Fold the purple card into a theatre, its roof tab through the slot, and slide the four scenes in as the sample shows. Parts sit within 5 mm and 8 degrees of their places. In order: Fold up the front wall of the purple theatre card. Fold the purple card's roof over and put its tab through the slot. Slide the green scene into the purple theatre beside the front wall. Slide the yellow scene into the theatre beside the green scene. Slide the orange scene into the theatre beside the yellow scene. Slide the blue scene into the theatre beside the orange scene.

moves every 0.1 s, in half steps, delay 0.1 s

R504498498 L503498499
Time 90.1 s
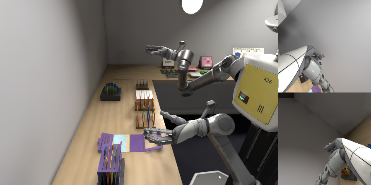C527 R519552502402496482482498598104t509490633i525612635m507613635r489613631e595630523 L517590368417502555555485583104t509510633i525388635m507387635r489387631e617647319

R504492498 L503492499
R503478499e498482499 L502478497e498480499
R501464498e503466499 L502464497e501464498
R504458498e506460499 L504460498e506458499
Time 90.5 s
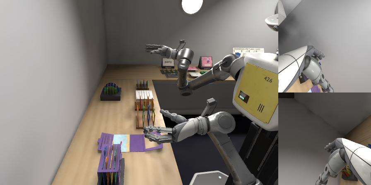C527 R518548502402496482482499598104t509490633i525612635m507613635r489613631e595626523 L517585368417502555554485583104t509510633i525388635m507387635r489387631e616643319

R504466498e503468499 L503468499e503466499
R504480498e501482498 L503482499e500482500
hold
R501498498
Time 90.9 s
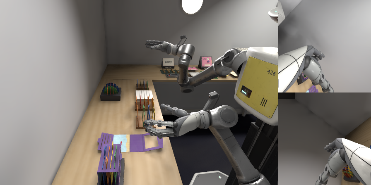C527 R519544502402496482482499598104t509490633i525612635m507613635r489613631e596622523 L517582368417502555554485583104t509510633i525388635m507387635r489387631e617638319

hold
hold
hold
B499507496
B496521489
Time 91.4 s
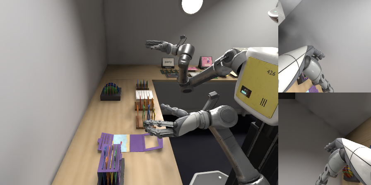C527 R519544502402496482482499598104t509490633i525612635m507613635r489613631e595622523 L517581368417502555554485583104t509510633i525388635m507387635r489387631e617639319

B494537481
B493546476
B493549475
B493542478
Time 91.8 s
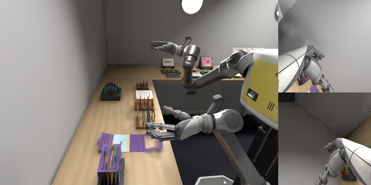C527 R529543494401496488488498599104t509490633i525612635m507613635r489613631e608622509 L519581360420502560559485579104t509510633i525388635m507387635r489387631e616639303

B495529485
B498513493
hold
hold
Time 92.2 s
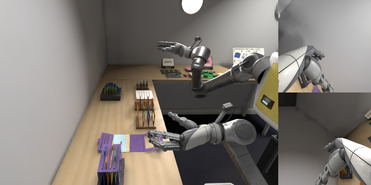C527 R535544489400496492492498600104t509490633i525612635m507613635r489613631e614622503 L520581355423502563562485577104t509510633i525388635m507387635r489387631e615638298

hold
hold
hold
hold
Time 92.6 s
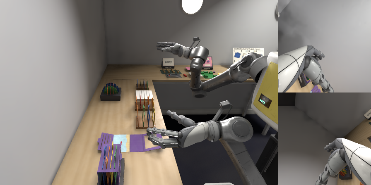C527 R535544490400496492492499600104t509490633i525612635m507613635r489613631e613622503 L520581357422502563562485577104t509510633i525388635m507387635r489387631e615639298

hold
hold
Lt500497501i500497499m500499500
Lt503477505i501486494m500491499r500497499
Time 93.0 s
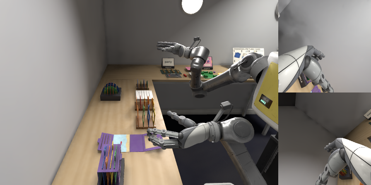C527 R535544490400496492492499600104t509490633i525612635m507613635r489613631e613622503 L520581356422502563562485577104t509510633i525387635m507387635r489387631e615639298

Lt510438501i503471483m499476495r498485495
Lt517408482i503465475m499460485r495472487
Lt517414468i503469474m498464482r493465479
Lt513442465i502481481m499478486r495478486
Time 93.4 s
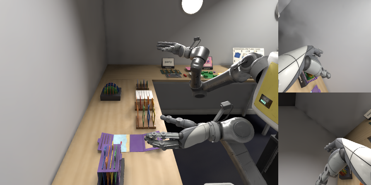C527 R535544490400496492492499600104t509490633i525612635m507613635r489613631e613622503 L520581356422502563562485577064t521437630i527358618m506354626r485365623e615639298

Li501493492m499489490r497489491
Lt502494494i501500500m500496496
Lt500500499i501505505m500524515r500508506
Lt499507502i502517514m500587516r503559520
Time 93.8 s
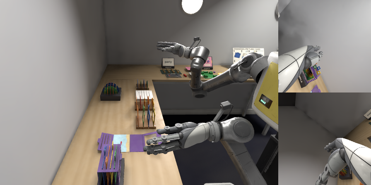C527 R535544490400496492492499600104t509490633i525612635m507613635r489613631e613622503 L520581356422502563562485577038t530397603i529348609m505338614r481349611e615639298

Lt498513500i502526518m501614474r507604492
Lt498513499i502519512m501586442r507596449
Li501511505m501533445r505551438
Lt500504498i500506502m500504476
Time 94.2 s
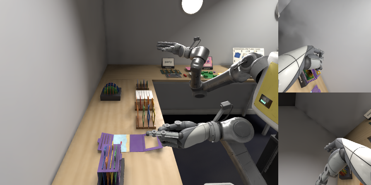C527 R535544490400496492492499600104t509490633i525612635m507613635r489613631e613622503 L520581356422502563562485577000t528408603i531376630m506454598r488451605e615639298

Lt500503499i500503500
Lt500502500i501499499r500499494
Rm500499500 Lt500502501i501498498m500500497
Ri497500500m499484499r500491501 Lt500501500
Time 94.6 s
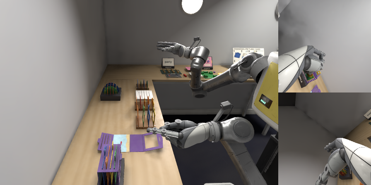C527 R535544490400496492492499600104t509490633i525612635m507613635r489613631e613622503 L520581356422502563562485577000t527414603i530385634m505458576r490461567e615639298

Ri494500500m498457486r499460495 Lt500500499
Ri493500499m499441461r500434467 Lt500500499m501500497
Ri494500499m501454449r500444446
Rm502479461r502473451
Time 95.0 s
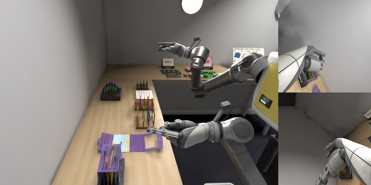C527 R535544490400496492492499600079t509490633i518612634m505558609r487556613e613622503 L520581356422502563562485577000t527415603i531386634m506457574r490460564e615639298

Rm501495482r501495474 Lm500500497
Rm501499495r501500490
Rr500500495
Rm500500499
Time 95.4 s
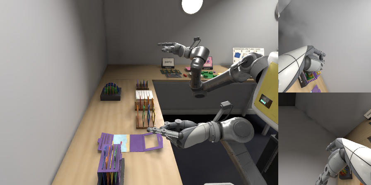C527 R535544490400496492492499600073t509490633i516612634m507547581r489543574e613622503 L520581356422502563562485577000t527415603i531386634m505457573r490460564e615639298

Lm500500497
R502498497
R494502484504494498500
R475512450514484490500 Lm501500498
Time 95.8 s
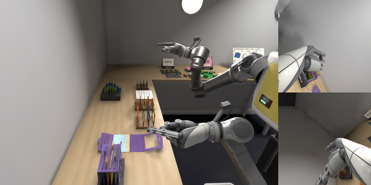C527 R534544489401497490490498599073t509490633i516612634m507547580r489543572e613622503 L520581356422502563562485577000t527415603i531386634m505457571r490460564e615639298

R455526408525470481500e484486506
R441548368535456473500e481478511
R440574333544444467500e480474513 Lm500500498
R454604309551434462500e478470514
